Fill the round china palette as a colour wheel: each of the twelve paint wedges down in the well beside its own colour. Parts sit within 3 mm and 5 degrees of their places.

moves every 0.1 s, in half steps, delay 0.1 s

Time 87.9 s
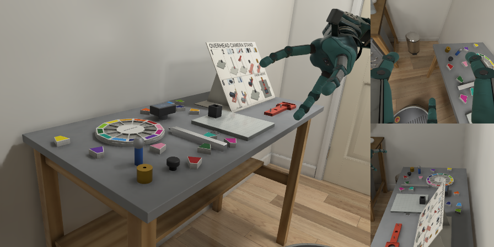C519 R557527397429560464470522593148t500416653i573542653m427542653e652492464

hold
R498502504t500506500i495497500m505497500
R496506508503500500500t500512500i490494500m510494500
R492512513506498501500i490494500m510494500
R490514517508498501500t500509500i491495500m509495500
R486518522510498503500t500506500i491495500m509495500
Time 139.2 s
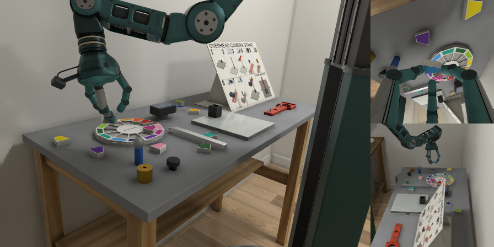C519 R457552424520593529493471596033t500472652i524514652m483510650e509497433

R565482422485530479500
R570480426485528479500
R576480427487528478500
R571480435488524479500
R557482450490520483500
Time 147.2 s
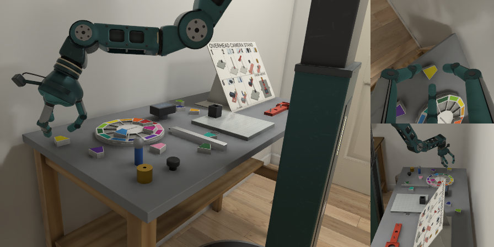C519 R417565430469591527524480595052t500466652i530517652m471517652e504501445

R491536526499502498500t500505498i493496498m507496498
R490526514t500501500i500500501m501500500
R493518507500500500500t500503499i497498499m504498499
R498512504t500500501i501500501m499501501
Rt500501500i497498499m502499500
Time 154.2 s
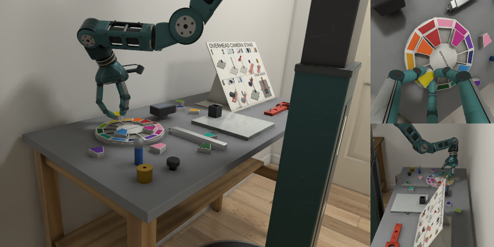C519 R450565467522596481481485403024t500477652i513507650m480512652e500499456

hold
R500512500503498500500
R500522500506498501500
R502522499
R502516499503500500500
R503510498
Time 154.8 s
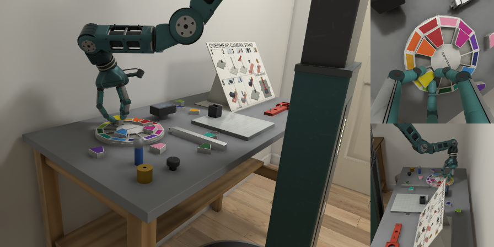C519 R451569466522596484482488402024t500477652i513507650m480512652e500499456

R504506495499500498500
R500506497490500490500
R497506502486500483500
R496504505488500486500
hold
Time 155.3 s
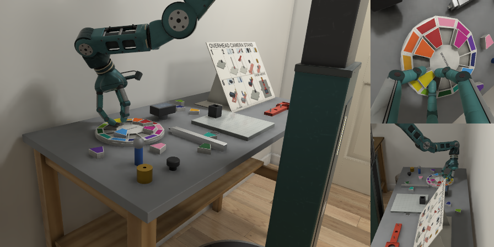C519 R451570466529593478481483403024t500477652i513507650m480511652e495496457

hold
hold
hold
R500500500t500503499m504498499
Rt500499500m501500500
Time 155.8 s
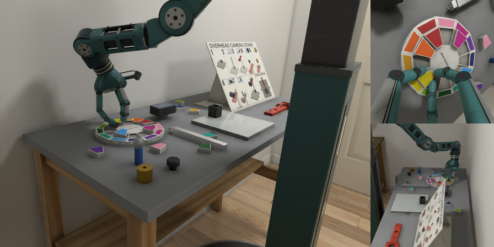C519 R451570466530593477481482404024t500477653i513507650m480511652e493494458

R500498500i501501500m499500500
R500494500t500499500i502501500m498501500
R500486500t500499500i503502500m498501500
R500478497t500497499i503502500m498501499
R504474485500492503500t500494500i509505502m495503500
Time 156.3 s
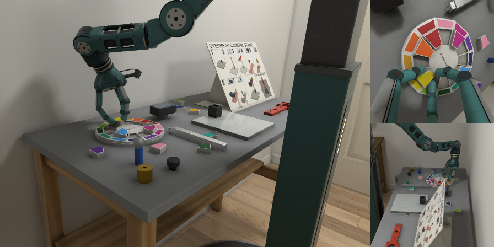C519 R451568466530593477480482404029t500474653i515508650m478513652e494495457

R509476467499484508500t500496500i509505502m496502500
R527480442499476516500i509505502
R547484425498472521500
R567490421497470524500
R578492427496470525500i502501501
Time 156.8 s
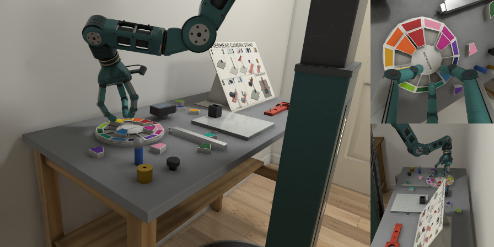C519 R457563454522596481500480402042t500470653i525514652m474515652e508504452

R589496435496472525500
R595498440494474526500
R598498448493474525500m499500500
R603498454492474523500
R606500459492476523500
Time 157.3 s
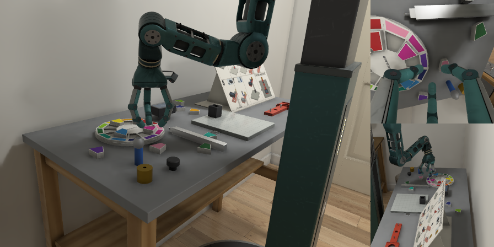C519 R480562438504598481529480406044t500470653i526515653m474515652e542512452

R607502464491476521500
R607504468489476523500
R604506473486476522500
R589510481485478520500
R570512488484482516500
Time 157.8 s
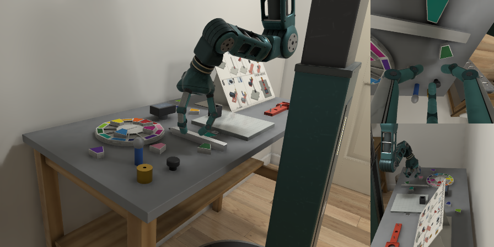C519 R507563429489595472552481417044t500470653i526515653m474515652e569507474

R541512493486486512500
R519510496490488510500
R506506498
R503502498
hold
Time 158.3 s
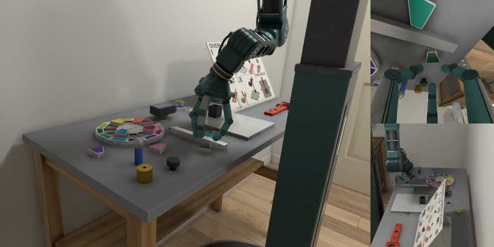C519 R515565428484591463562480424044t500470653i526515653m474515652e568500492

hold
R498518501
R498536501
R500538500
R500526500
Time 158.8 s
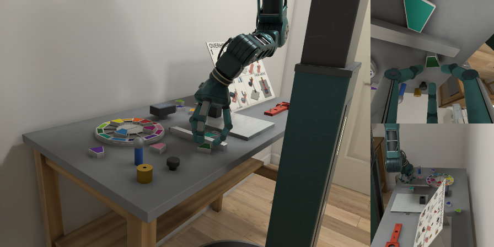C519 R515569428484591463562480424044t500470653i526515653m474515652e568500492

R500516500
R500512500
hold
hold
hold
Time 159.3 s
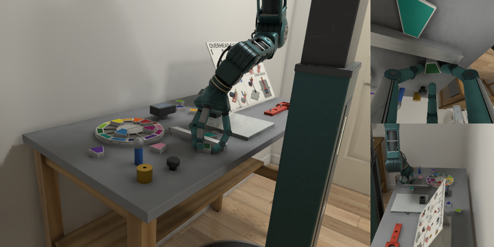C519 R515573428484591463562480424044t500470653i526515653m474515652e568500491

Rt500506500i495497500m504497500
Rt500512500i490494500m509495500
Rt500512500i490494500m510494500
Rt500502498i497498498m502499499
Rt500504496i493496495m502499497
hold
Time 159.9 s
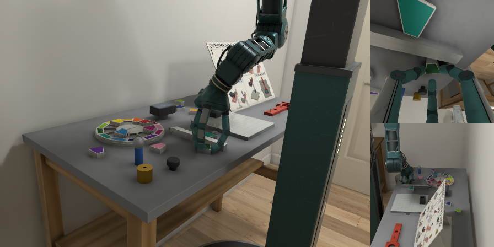C519 R515573428484591463562480424032t500475653i522513654m482511652e568500491

R500496500t500509497i490495496m505497498
R500486500
R491478501500504500500
R476474500500512503500
R451472500500522503500
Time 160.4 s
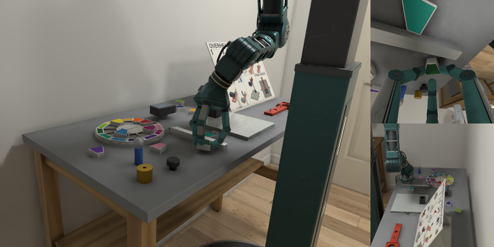C519 R514570428483591463560480423027t500476652i522513652m486508649e569500491

R425472504501528504500
R408472511501534504500
R404476517499536506500
R405480521496536505500
R405484525496536505500
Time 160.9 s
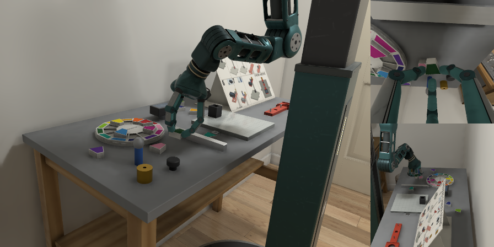C519 R493563431471590468538481410027t500476652i522513652m486508649e571506473

R406486530498536504500
R407486531498536504500
R405490533498534504500
R406494537496534505500
R407498541496532505500
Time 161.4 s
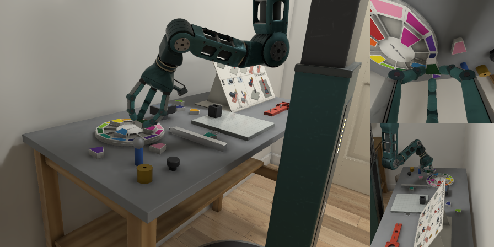C519 R468560439459588476509478403027t500476652i522513652m486508649e557512458

R409500545497530502500
R415504543497528502500
R426512540497526502500
R443518533497520502500
R465522523497516502500
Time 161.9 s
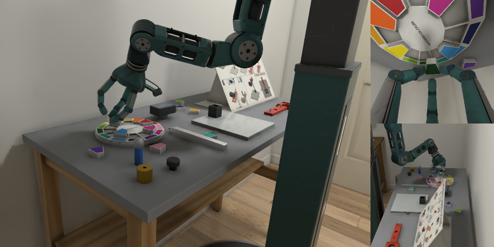C519 R446561450452586484485475404027t500476652i522513652m486508649e538512452

R482518513498512501500
hold
R498502501500502500500
hold
hold
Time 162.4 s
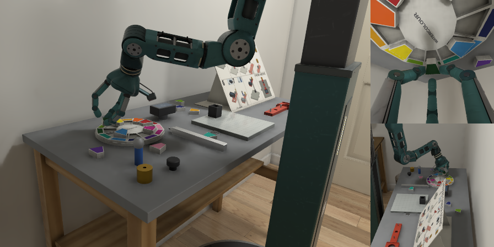C519 R443564452451586486479473406027t500476652i522513652m486508649e533512452

R499510498500498497500
R499522498500498493500
R500524500t500507498i490496497
R501518502i490496497
R506510501500500497500i490496497
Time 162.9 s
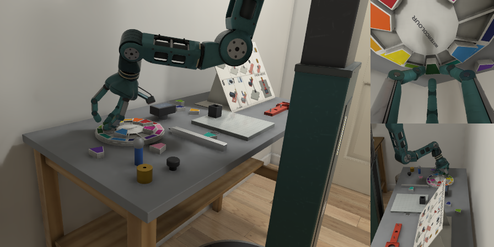C519 R442568452453587486479474406027t500476653i522513653m486508649e531511452

R507504503502500496500i490496497
R503506500505500487500i490496497
R496508498508500480500i490496496
R493506497506500484500i490496496
Ri490496496
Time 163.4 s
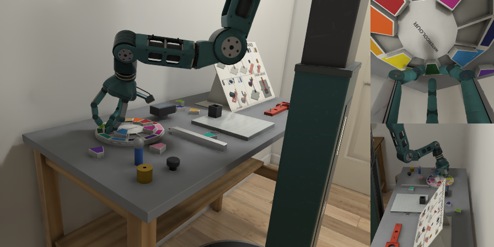C519 R443570452462592489477479405027t500476653i522513653m486508649e527510451

R500502500500500497500i490496497
Ri490496497
Ri490496497
Ri490496497
Ri490496497
Ri490496496
Ri490496496
Ri490496496
Ri491496497
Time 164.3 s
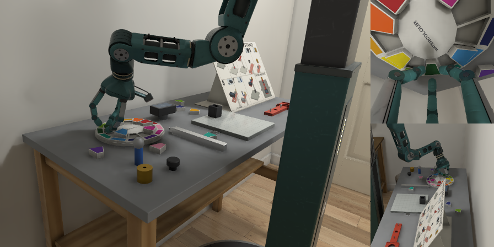C519 R443570452464593490476480405027t500476653i521512653m486508649e525510450

Ri491496497
Ri491496497
Ri491496497
Ri491496497
Ri491496497
Ri491496497
Ri491496497
Ri491496497
Ri491496497
Rt500507498i492497498
Rt500503499i497499499
R500500500t500499500i501500500
R500498500m499501500
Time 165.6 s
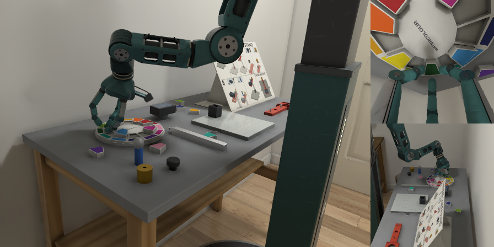C519 R443570452464593490476480405027t500475653i522512653m486508649e525510450

R500496500t500499500i502501500m498501500
R500488500t500498499i502501500m497502500
R500480500t500496500i504502500m495503501
R501470509502504499500t500492499i507504500m489507502
R505466521504508495500i506503500m489507503
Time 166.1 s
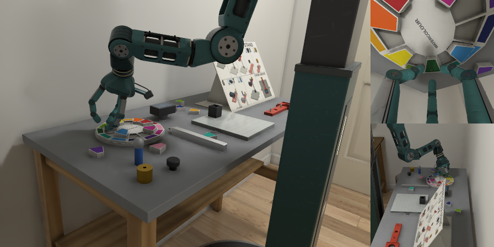C519 R443567452464593490476480405036t500471653i525514653m482510650e525510450

R513462550506514491500m490506502
R523460577509518489500t500499500
R530466594510518486500
R534474601511518485500
R537480601510518483500
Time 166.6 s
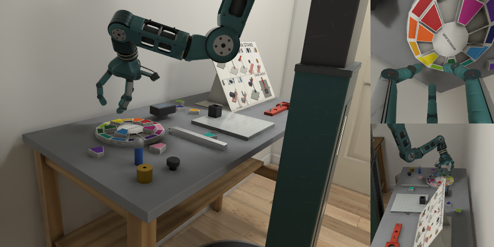C519 R448558469472596500462489408052t500466653i530517653m471517652e523510453

R540484599512518482500
R542488598512518482500
R545492598512518482500
R547496597511518480500
R549498597511518480500
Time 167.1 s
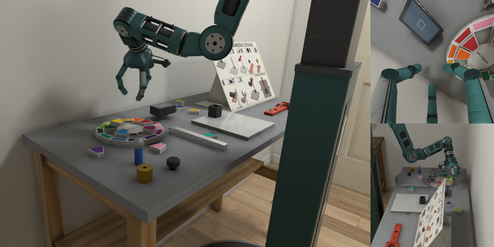C519 R460555496489599512447505415052t500466653i530517653m471517652e521509458

R550500595511518480500
R554502594512518479500
R556506593511518480500
R557508592511516480500
R561512589509516481500
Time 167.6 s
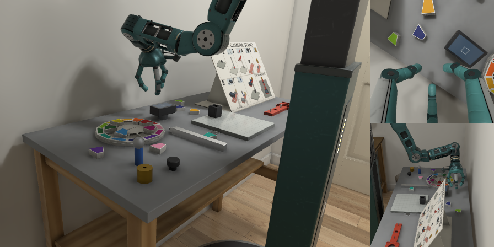C519 R474555520509597521437522426052t500466653i530517653m471517652e518507466

R561514587510514483500
R564518584508514484500
R563520583508512487500
R562524574506510488500
R556526561506508491500
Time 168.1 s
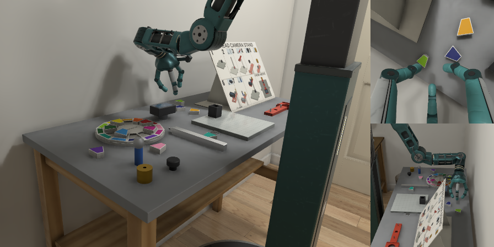C519 R491560543525594525432535435052t500466653i530517653m471517652e516504475

R540524543505506494500
R525520524504506495500
R511514509
R502506503
hold
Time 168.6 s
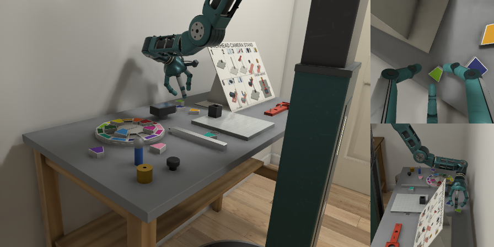C519 R499565551531591526431540440052t500466653i530517653m471517652e515502482

hold
R501514509
R502530516
R502532516
R501524509
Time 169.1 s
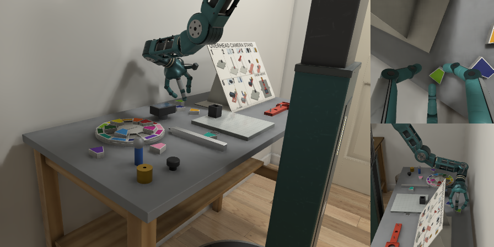C519 R499569553531591526431540440052t500466653i530517653m471517652e514500484

R502518503
R501512502503500500500
hold
R500500500500500500500
R500500500
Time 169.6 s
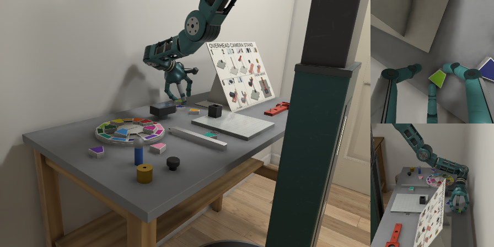C519 R499572554531591527431541440052t500466653i530517653m471517652e512499486

hold
hold
Rt500503500i497498500m502499501
R500502500t500509500i492495500m506496501
Rt500512500i489494500m510494500
R500502500t500506500i495497500m505497500
